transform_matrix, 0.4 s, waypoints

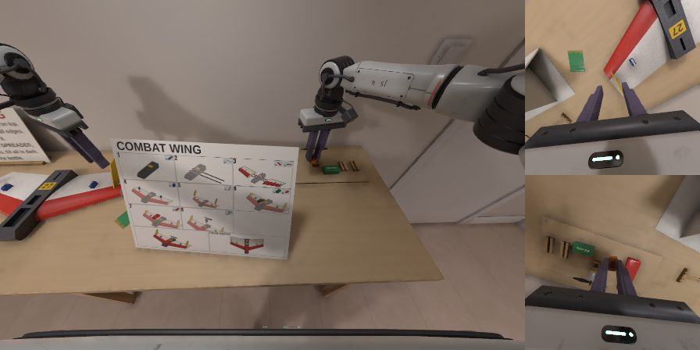R 594 -171 98, 0 0 -100, -20 98 0, 19. L 530 500 137, 0 0 -100, 42 91 0, 46. Base. Head 0 49. Camera 148 0 505, 66 0 -75, 0 -100 0
right matrix: -0.979 -0.202 -0.003 0.594 -0.202 0.979 0.001 -0.171 0.002 0.002 -1.000 0.098; gripper: 0.019
left matrix: -0.910 0.416 -0.001 0.530 0.416 0.910 0.000 0.500 0.001 0.000 -1.000 0.137; gripper: 0.046
base: 0.000 0.000 0.000
head: 0.001 0.849

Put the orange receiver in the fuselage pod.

right matrix: -0.979 -0.202 -0.002 0.594 -0.202 0.979 0.001 -0.171 0.002 0.001 -1.000 0.098; gripper: 0.000
left matrix: -0.908 0.419 0.003 0.530 0.419 0.908 0.001 0.501 -0.002 0.002 -1.000 0.137
base: -0.001 0.000 -0.003
head: -0.001 0.848
